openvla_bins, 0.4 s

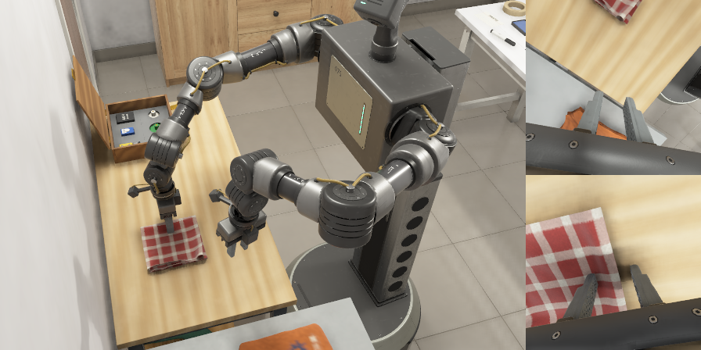R -282 142 1691, 1 75 66, -29 -63 72, 47. L -62 179 1386, -13 65 75, 79 -39 48, 30. Base. Camera 2111, 1 -71 -71

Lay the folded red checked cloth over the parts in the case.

129 130 128 128 126 127 54 128 128 128 128 128 128 69 128 128 128
